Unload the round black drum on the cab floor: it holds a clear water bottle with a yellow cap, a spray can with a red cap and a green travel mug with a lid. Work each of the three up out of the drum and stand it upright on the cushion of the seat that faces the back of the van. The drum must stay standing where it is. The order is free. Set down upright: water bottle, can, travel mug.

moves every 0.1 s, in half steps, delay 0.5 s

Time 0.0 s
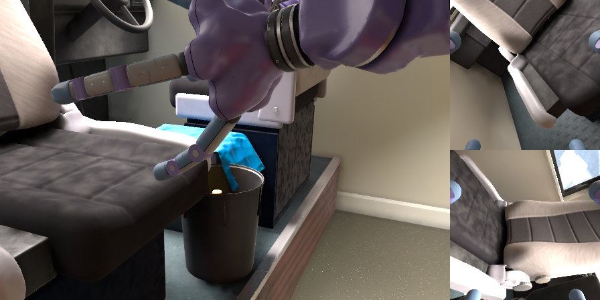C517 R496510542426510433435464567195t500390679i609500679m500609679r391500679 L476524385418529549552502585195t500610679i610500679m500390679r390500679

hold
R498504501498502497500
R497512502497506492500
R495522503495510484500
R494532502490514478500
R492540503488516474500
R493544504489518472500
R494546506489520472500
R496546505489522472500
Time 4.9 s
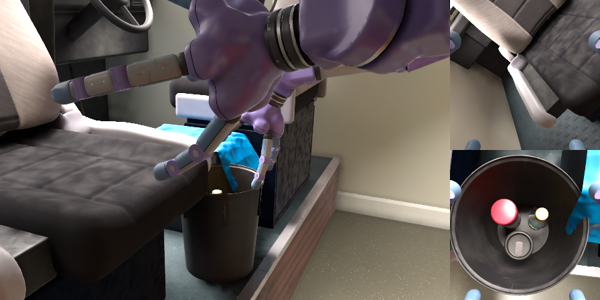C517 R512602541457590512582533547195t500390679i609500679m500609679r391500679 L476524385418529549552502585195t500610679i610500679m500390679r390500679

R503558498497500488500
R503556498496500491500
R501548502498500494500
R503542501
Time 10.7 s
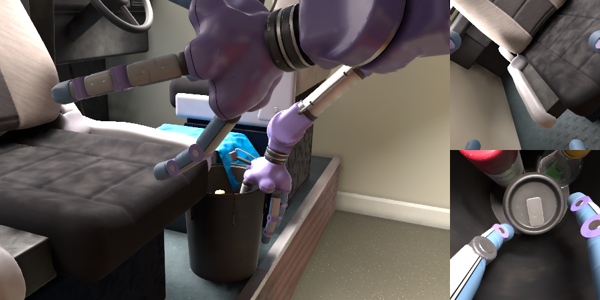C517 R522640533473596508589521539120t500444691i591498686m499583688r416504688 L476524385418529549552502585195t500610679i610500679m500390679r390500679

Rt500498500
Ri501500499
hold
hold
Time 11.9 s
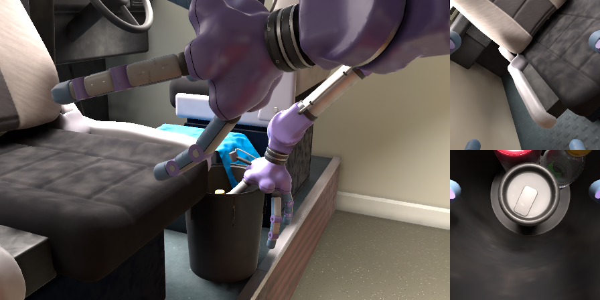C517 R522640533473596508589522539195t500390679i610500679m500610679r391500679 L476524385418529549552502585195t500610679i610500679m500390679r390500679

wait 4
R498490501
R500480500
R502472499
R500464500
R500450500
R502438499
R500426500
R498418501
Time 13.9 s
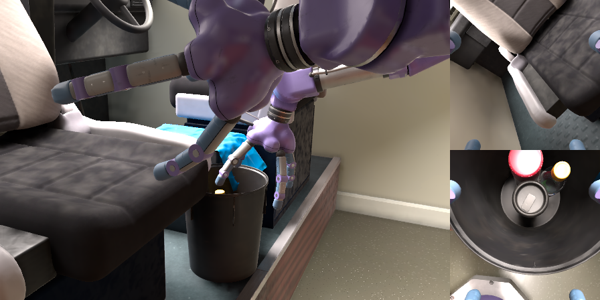C517 R523612533474596507585520548195t500390679i610500679m500610679r391500679 L476524385418529549552502585195t500610679i610500679m500390679r390500679

R513494501505468492500
R511494502505468492500
R510494501505468492500
R511496502505468492500
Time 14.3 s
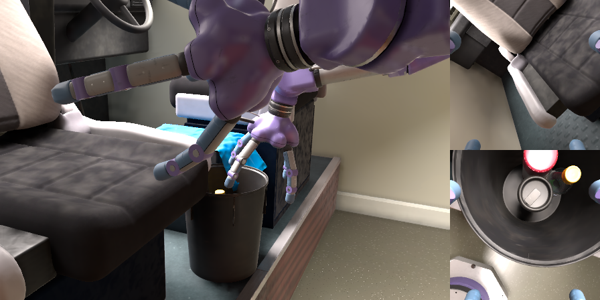C517 R525611533478598504572513568195t500390679i610500679m500610679r391500679 L476524385418529549552502585195t500610679i610500679m500390679r390500679

R510502501505468492500
R510510501505470492500
R507538500504476495500
R506570501502482496500
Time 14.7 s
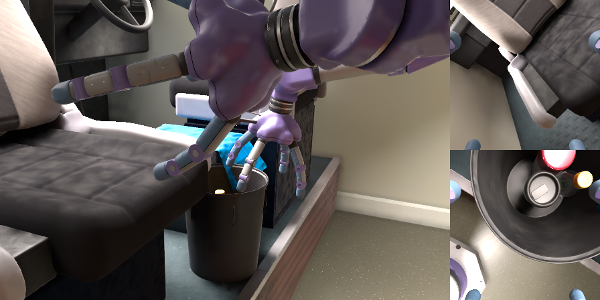C517 R528609533483598503555507583195t500390679i610500679m500610679r391500679 L476524385418529549552502585195t500610679i610500679m500390679r390500679

R503584501501488497500
R500580500502494499500
R500568500501498502500
R500556500
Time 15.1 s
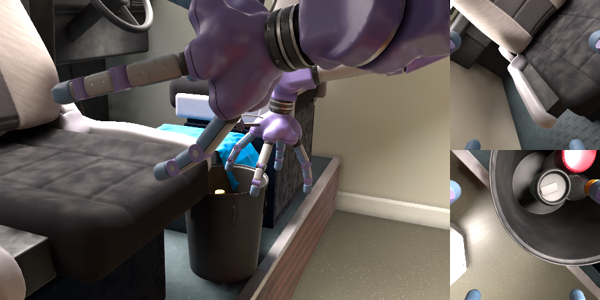C517 R530611534487599503535502594195t500390679i610500679m500610679r391500679 L476524385418529549552502585195t500610679i610500679m500390679r390500679

R500544500
R502534499
R502520499
R500508500
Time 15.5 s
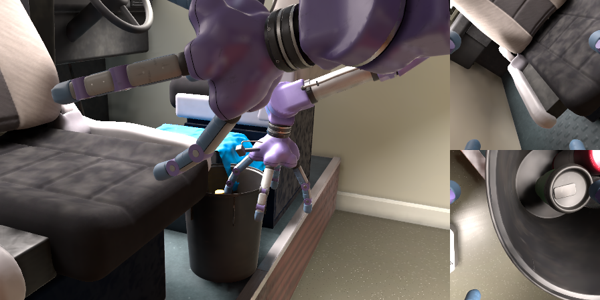C517 R531627534489599503527500596195t500390679i610500679m500610679r391500679 L476524385418529549552502585195t500610679i610500679m500390679r390500679

hold
hold
hold
R500502500
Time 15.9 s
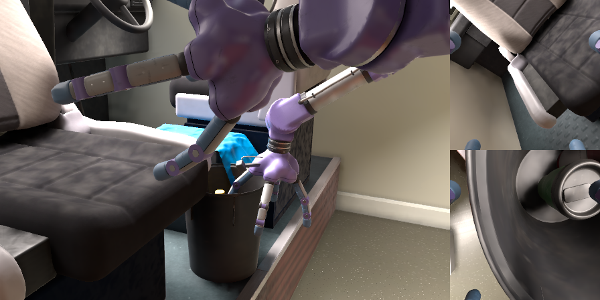C517 R531636534488599503527500596195t500390679i610500679m500610679r391500679 L476524385418529549552502585195t500610679i610500679m500390679r390500679

R500504500
R498506501
R500506500
R501506502
R500506500
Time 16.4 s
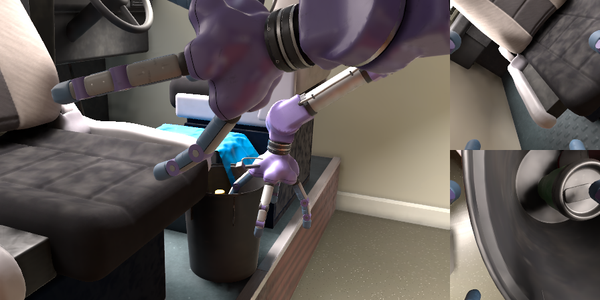C517 R531637534488599503527500596195t500390679i610500679m500610679r391500679 L476524385418529549552502585195t500610679i610500679m500390679r390500679

R498506501
R500506500
R502506499
R500506500
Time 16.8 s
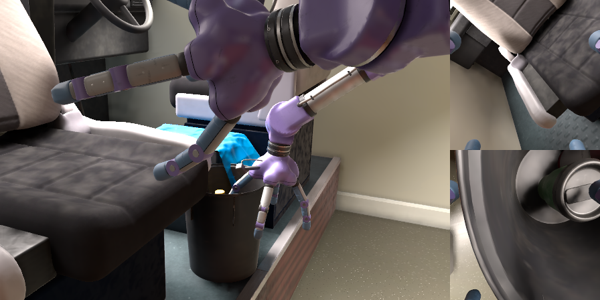C517 R531638534488599503527500596195t500390679i610500679m500610679r391500679 L476525385418529549552502585195t500610679i610500679m500390679r390500679

R500504500
R500506500
hold
R500500500500500500500
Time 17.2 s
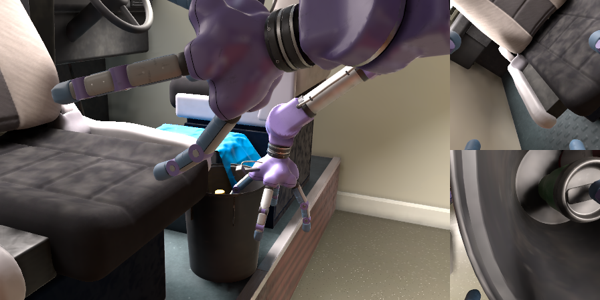C517 R531639534488599503527500596195t500390679i610500679m500610679r391500679 L476524385418529549552502585195t500610679i610500679m500390679r390500679

Ri499501501
hold
Ri498501501
hold
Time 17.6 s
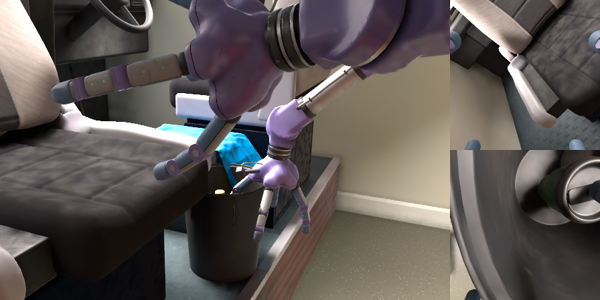C517 R530640534487599503527500596195t500390679i611500678m500610679r391500679 L476524385418529549552502585195t500610679i610500679m500390679r390500679

hold
R503496501498500494500
R504492500499500491500
R507490500499500491500i498500501
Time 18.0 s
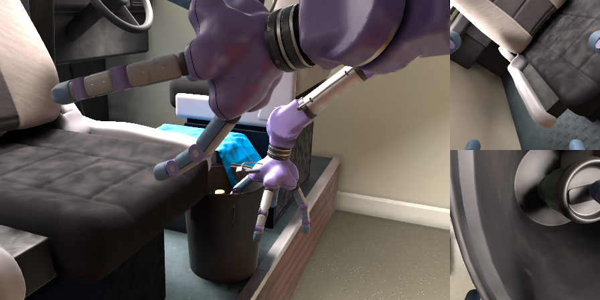C517 R530640534487599504527500596195t500390679i610500679m500610679r391500679 L476525385418529549552502585195t500610679i610500679m500390679r390500679

R511490498497500492500
R511490498497500492500
R509492496497500492500
R509492496497500492500
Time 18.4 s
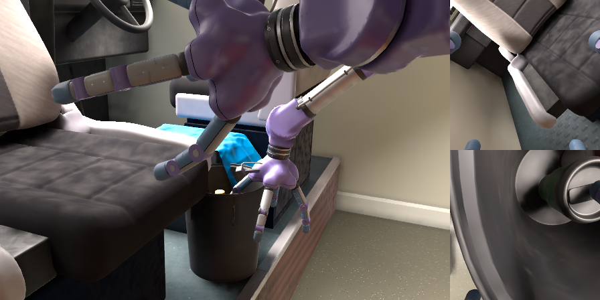C517 R530639534488599503527500596195t500390679i610500679m500610679r391500679 L476524385418529549552502585195t500610679i610500679m500390679r390500679

R509492499497500492500
R509492499497500492500i500499500
R509492499497500492500i501500500
R509492499497500492500
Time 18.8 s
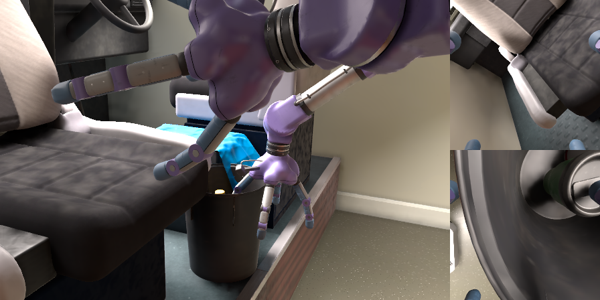C517 R533638533494600502527500596195t500390679i609500679m500610679r391500679 L476524385418529549552502585195t500610679i610500679m500390679r390500679

R508492497497500492500
R508492497498500494500
R509492496500500493500
R511492498499500491500
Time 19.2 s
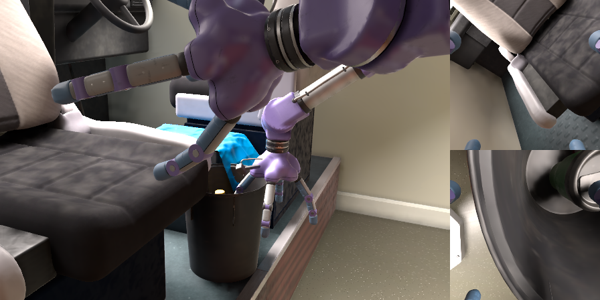C517 R535636533499600500527500596195t500390679i609500679m500610679r391500679 L476524385418529549552502585195t500610679i610500679m500390679r390500679

R508494497497500492500
R509494499497500492500
R509494499497500492500
R509492499497500492500
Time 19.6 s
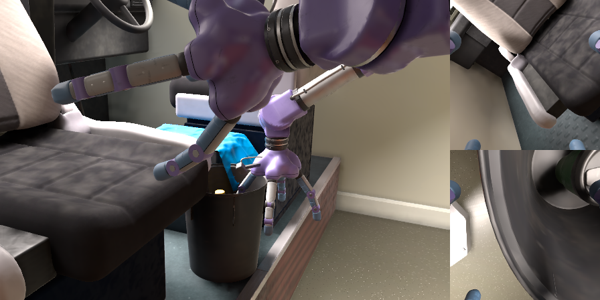C517 R537634532504600499527500596195t500390679i610500679m500610679r391500679 L476524385418529549552502585195t500610679i610500679m500390679r390500679

R509494499498500494500
R508494497498500494500
R508494497497500492500
R508494497497500492500
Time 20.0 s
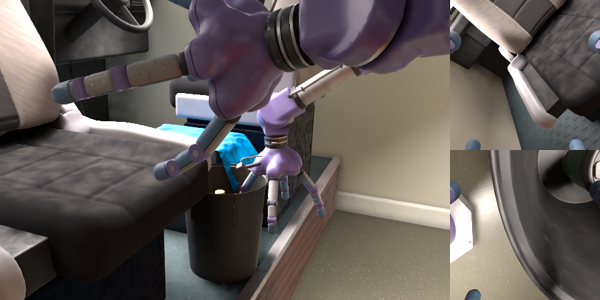C517 R539633532510600497527500596195t500390679i610500679m500610679r391500679 L476524385418529549552502585195t500610679i610500679m500390679r390500679

R506496498498500494500
R504498500
hold
hold
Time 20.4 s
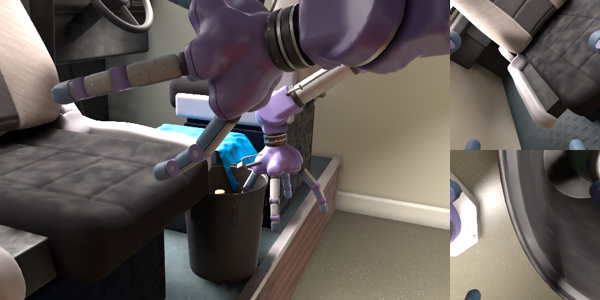C517 R541632531514599496527500596195t500390679i610500679m500610679r391500679 L476524385418529549552502585195t500610679i610500679m500390679r390500679

hold
R496496500502500503500
R494490502503500508500
R491496501504500514500
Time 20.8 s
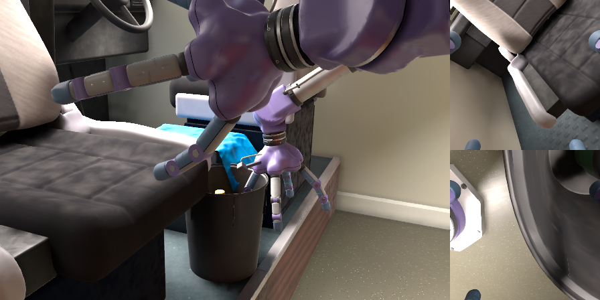C517 R542631531518598495527500596195t500390679i610500679m500610679r391500679 L476524385418529549552502585195t500610679i610500679m500390679r390500679

R485506503504500517500
R481514503504500517500
R477516505505500518500
R481518503505500518500
R479518504506500517500
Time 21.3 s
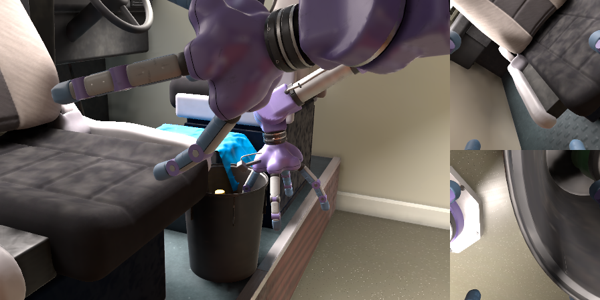C517 R541630531515599496527500596195t500390679i610500679m500610679r391500679 L476524385418529549552502585195t500610679i610500679m500390679r390500679

R479518504506500517500
R479518504504500517500
R485518503503500512500
R488518503
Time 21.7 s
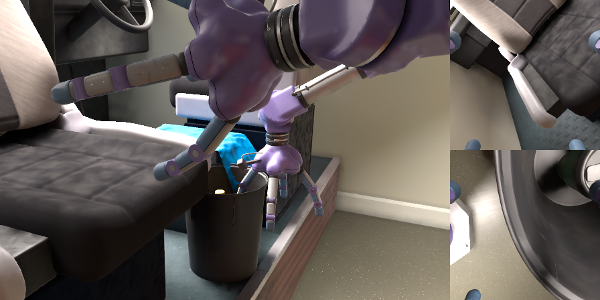C517 R537632532503600499527500596195t500390679i610500679m500610679r391500679 L476524385418529549552502585195t500610679i610500679m500390679r390500679

R494516502
R498512501
R500508500
R498504501i499500500
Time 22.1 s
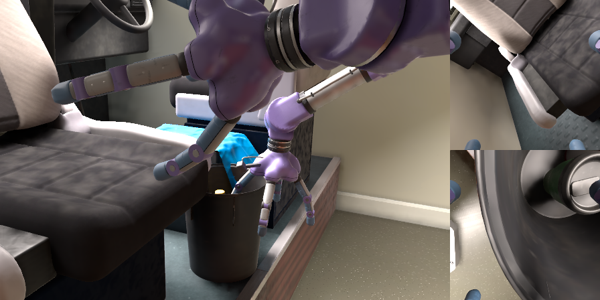C517 R532636533491600502527500596195t500390679i610500679m500610679r391500679 L476524385418529549552502585195t500610679i610500679m500390679r390500679

R500506500
R503506501500500500500
Ri499500500
Ri499500500
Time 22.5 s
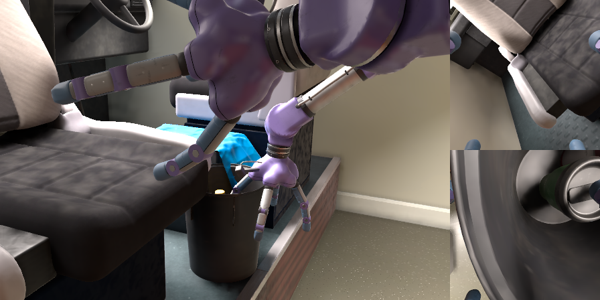C517 R531639533489599503527500596195t500390679i610500679m500610679r391500679 L476524385418529549552502585195t500610679i610500679m500390679r390500679

Ri498500500
hold
Ri498500501
hold
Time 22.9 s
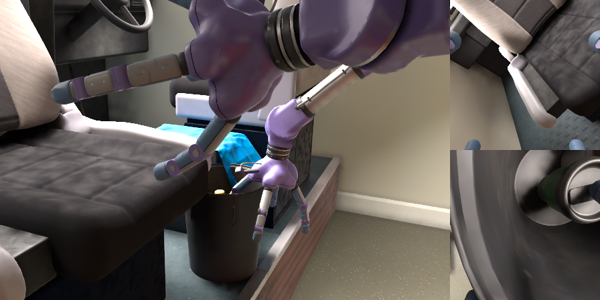C517 R530640534487599504527500596195t500390679i610500679m500610679r391500679 L476524385418529549552502585195t500610679i610500679m500390679r390500679

R506498498
R509498496497500492500
R512496497496500491500
R512492497497500488500
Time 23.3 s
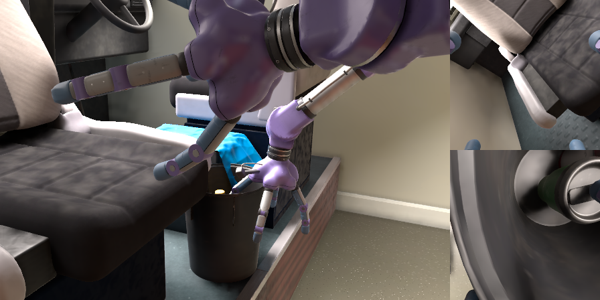C517 R530640534487599504527500596195t500390679i610500678m500610679r391500679 L476524385418529549552502585195t500610679i610500679m500390679r390500679

R517492496497500488500i496500502
R514492496498500489500i494500503
R515492497496500491500
R517492496495500489500i494500503
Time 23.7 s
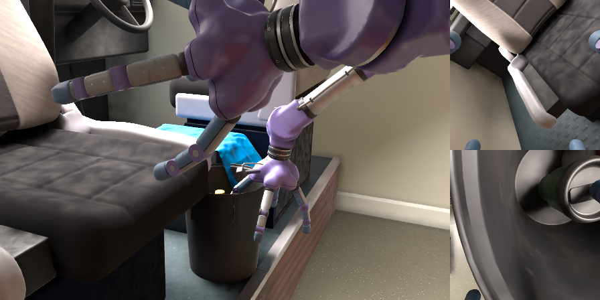C517 R531640534488599504527500596195t500390679i612500678m500610679r391500679 L476524385418529549552502585195t500610679i610500679m500390679r390500679

R515494497497500488500i493500503
R512494497498500489500
R514494496498500489500i492501502
R514494496498500489500
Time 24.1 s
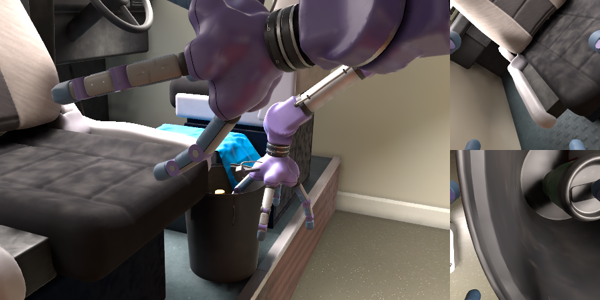C517 R533638533494600502527500596195t500390679i612500678m500610679r391500679 L476525385418529549552502585195t500610679i610500679m500390679r390500679

R512496497496500491500
hold
Ri492500503
hold
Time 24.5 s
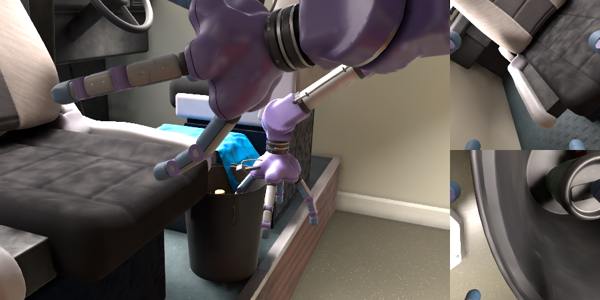C517 R535637533499600500527500596195t500390679i612500679m500610679r391500679 L476524385418529549552502585195t500610679i610500679m500390679r390500679

hold
R511500498499500491500
R515496497498500489500
R517494496497500488500i491500503
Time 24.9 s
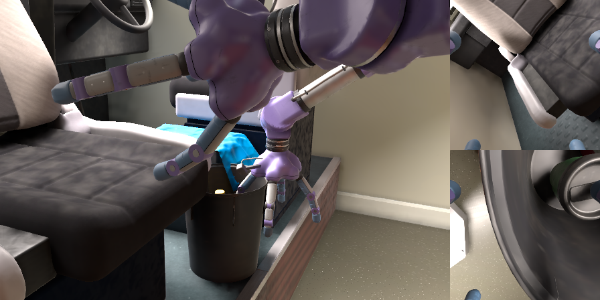C517 R536635532502600499527500596195t500390679i611500678m500610679r391500679 L476524385418529549552502585195t500610679i610500679m500390679r390500679

R517496496497500488500
R517496496496500486500i491500503
R518496495496500486500
R518496495496500486500i490500504
R520498494496500486500
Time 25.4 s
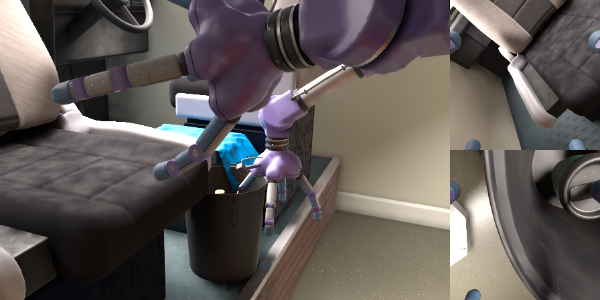C517 R537634532504600499527500596195t500390679i611500678m500610679r391500679 L476524385418529549552502585195t500610679i610500679m500390679r390500679

R520498494496500483500
R521498496496500483500i489500504
R521498496496500483500i488500504
R523500495495500484500i487500504
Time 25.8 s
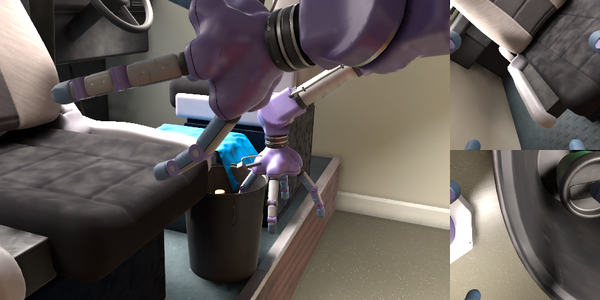C517 R539633532509600497527500596195t500390679i611500678m500610679r391500679 L476524385418529549552502585195t500610679i610500679m500390679r390500679

R520502494
R521504496496500486500i487501504
R521504496i487501504
hold
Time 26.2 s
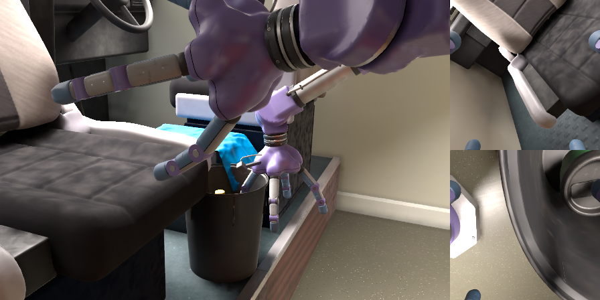C517 R540631531513599497527500596195t500390679i612500678m500610679r391500679 L476524385418529549552502585195t500610679i610500679m500390679r390500679

Ri486501505
hold
R524500494i486501505
R526498493
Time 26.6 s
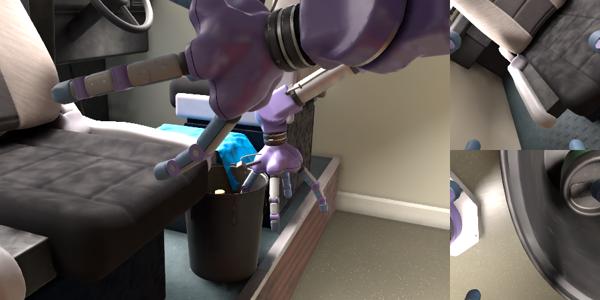C517 R540631531514599496527500596195t500390679i612500678m500610679r391500679 L476524385418529549552502585195t500610679i610500679m500390679r390500679

R524498494
R518498495
R516500495
R512500497i496500501
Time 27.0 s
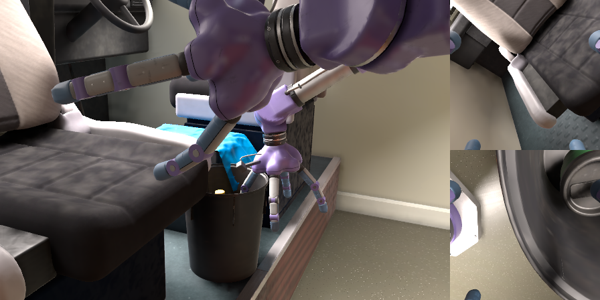C517 R540631531514599496527500596195t500390679i611500678m500610679r391500679 L476524385418529549552502585195t500610679i610500679m500390679r390500679

Ri499500500
Ri502500500
Ri503500499
Ri504500499
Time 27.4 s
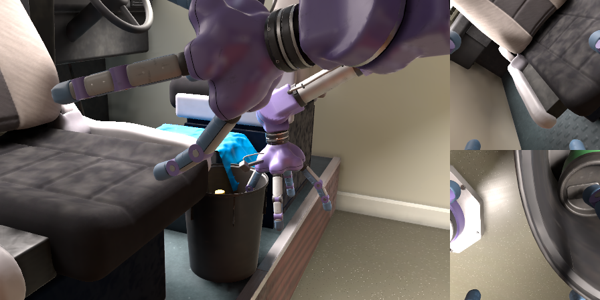C517 R543630531516599495527500596195t500390679i602500682m500610679r391500679 L476524385418529549552502585195t500610679i610500679m500390679r390500679

Ri503500499
Ri503500499
hold
Ri501500500
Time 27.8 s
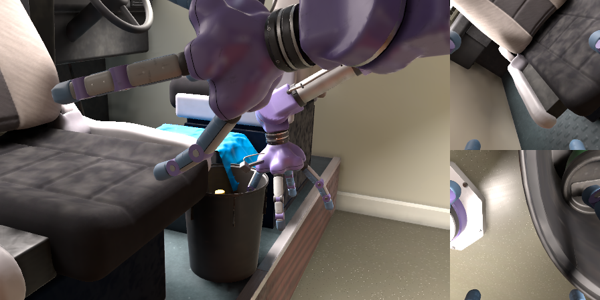C517 R544630531518598495527500596195t500390679i603500681m500610679r391500679 L476524385418529549552502585195t500610679i610500679m500390679r390500679

hold
Ri499500500
R503500498
Ri497500501
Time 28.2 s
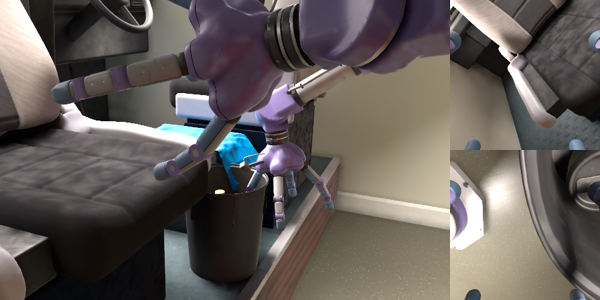C517 R544630530518598495527500596195t500390679i609500679m500610679r391500679 L476524385418529549552502585195t500610679i610500679m500390679r390500679

hold
hold
Ri497500501
R504498500
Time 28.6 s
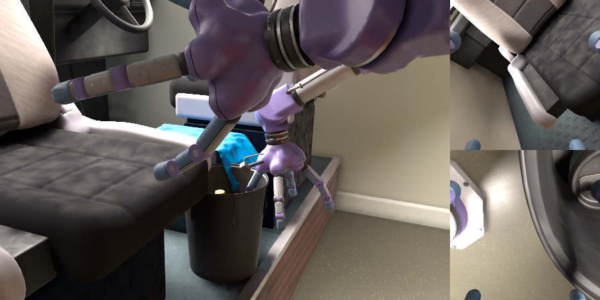C517 R544630530519598495527500596195t500390679i611500678m500610679r391500679 L476524385418529549552502585195t500610679i610500679m500390679r390500679

R504496500
Ri499500500
R498494501i501500500
R500494500
R500494500
hold
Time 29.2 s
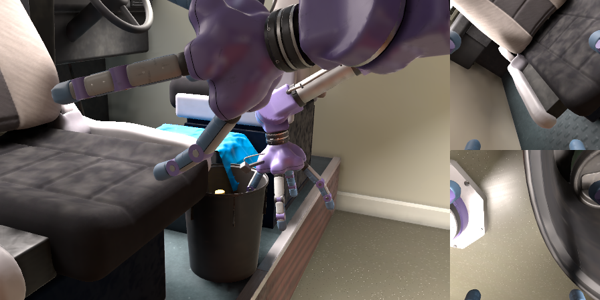C517 R545630530519598494527500596195t500390679i609500679m500610679r391500679 L476524385418529549552502585195t500610679i610500679m500390679r390500679

hold
hold
R499492503502496503500
R498482508503490508500
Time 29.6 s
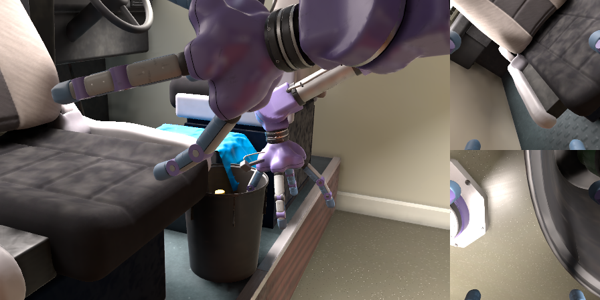C517 R545629530520598494527500596195t500390679i610500679m500610679r391500679 L476524385418529549552502585195t500610679i610500679m500390679r390500679

R501474513503486512500
R499468520505482516500
R498468523507478515500
R495472525509478513500
R490482533511478510500
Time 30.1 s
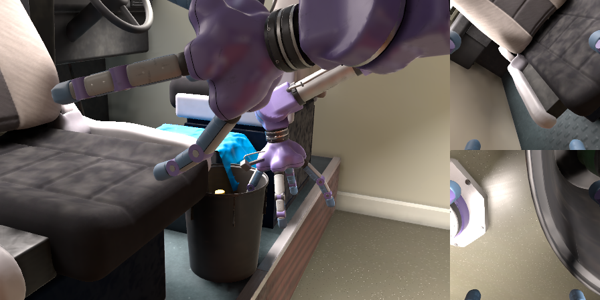C517 R544628531519598495526500597195t500390679i610500679m500610679r391500679 L476525385418529549552502585195t500610679i610500679m500390679r390500679

R487488539514476507500
R482492542516476506500
R484492541518476505500
R482492542518476505500
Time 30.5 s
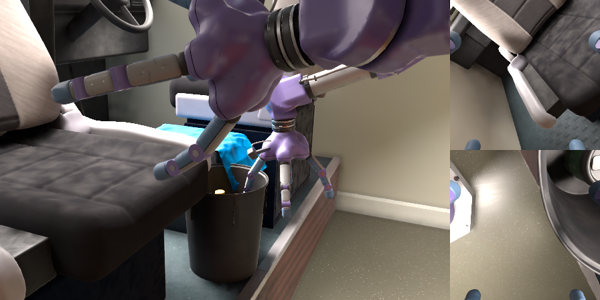C517 R544622534510600500514498599195t500390679i610500679m500610679r391500679 L476524385418529549552502585195t500610679i610500679m500390679r390500679

R482494542518476505500
R483494544516476506500
R483492544516476506500
R483492544517476508500
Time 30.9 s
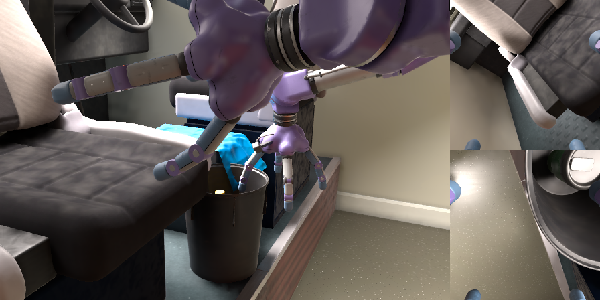C517 R541619542503599510497490599195t500390679i610500679m500610679r391500679 L476524385418529549552502585195t500610679i610500679m500390679r390500679

R484494541519476507500
R484496541518476505500
R483498540516478506500
R478510536514482510500
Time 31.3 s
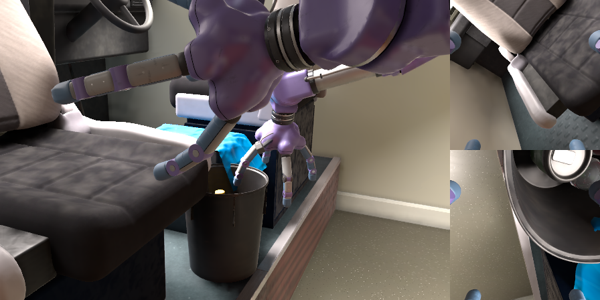C517 R537617552496597522480477595195t500390679i610500679m500610679r391500679 L476524385418529549552502585195t500610679i610500679m500390679r390500679

R476524525510488512500
R476530515508494512500
R479530509505498511500
R480530506502500511500
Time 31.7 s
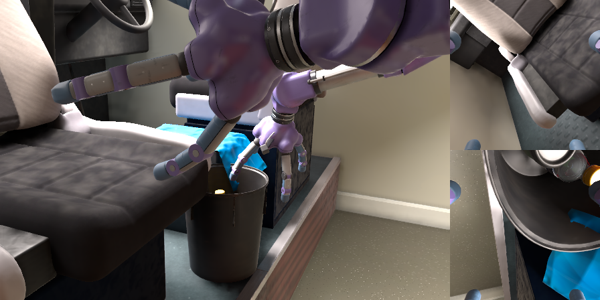C517 R533616561487594533465465587195t500390679i610500679m500610679r391500679 L476524385418529549552502585195t500610679i610500679m500390679r390500679

R482530505502500511500
R482526505501500509500
R485522503503500508500
R492512503
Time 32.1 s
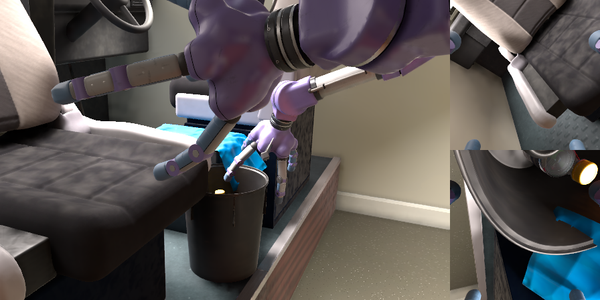C517 R528619567477590538460456580195t500390679i610500679m500610679r391500679 L476525385418529549552502585195t500610679i610500679m500390679r390500679

hold
R500500500
hold
hold
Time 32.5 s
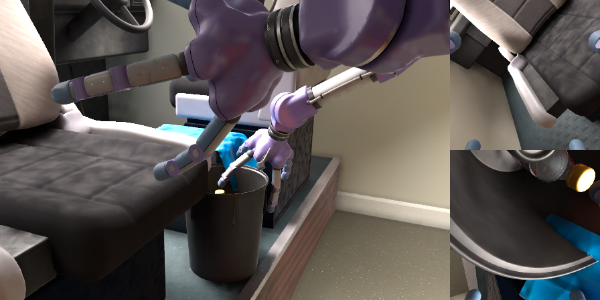C517 R524625568471587540463452579195t500390679i610500679m500610679r391500679 L476524385418529549552502585195t500610679i610500679m500390679r390500679

hold
Rt500501499
hold
hold
R498506501498500501500
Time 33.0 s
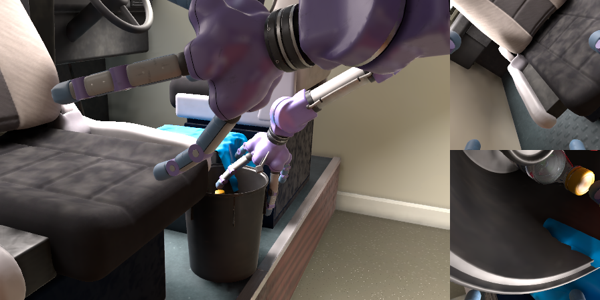C517 R523627569469586541464450579195t500390679i610500679m500610679r391500679 L476524385418529549552502585195t500610679i610500679m500390679r390500679

R498510501
R500510500t500499501
R503508498
R503506498
R504506500
R504506500
